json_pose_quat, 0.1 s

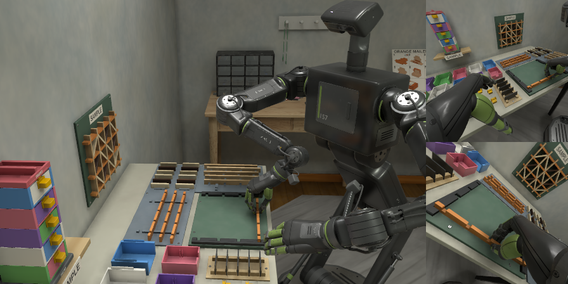R 387 -40 26, 4 -6 -100, 80 -59 7, 2, tips 15 38 124, 24 55 125, 6 55 125, -9 36 62, -21 40 52. L 534 272 146, -26 -46 -85, -70 70 -16, 96, tips 15 12 123, 21 -106 124, 4 -106 125, -13 -107 122, -28 -104 102. Base. Camera 1103 816 731, -50 -78 -38, -84 54 -2
{"right": {"position": [0.387, -0.040, 0.026], "rotation": [0.034, 0.893, 0.449, 0.005], "gripper": 0.002, "thumb": [0.015, 0.038, 0.124], "index": [0.024, 0.055, 0.125], "middle": [0.006, 0.055, 0.125], "ring": [-0.009, 0.036, 0.062], "little": [-0.021, 0.040, 0.052]}, "left": {"position": [0.534, 0.272, 0.146], "rotation": [0.215, 0.349, -0.895, 0.175], "gripper": 0.096, "thumb": [0.015, 0.012, 0.123], "index": [0.021, -0.106, 0.124], "middle": [0.004, -0.106, 0.125], "ring": [-0.013, -0.107, 0.122], "little": [-0.028, -0.104, 0.102]}, "base": [0.000, 0.000, 0.000]}

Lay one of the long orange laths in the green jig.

{"right": {"position": [0.387, -0.040, 0.027], "gripper": 0.000, "thumb": [0.016, 0.043, 0.122], "index": [0.023, 0.052, 0.124], "middle": [0.006, 0.052, 0.124], "ring": [-0.010, 0.036, 0.062], "little": [-0.021, 0.039, 0.053]}}
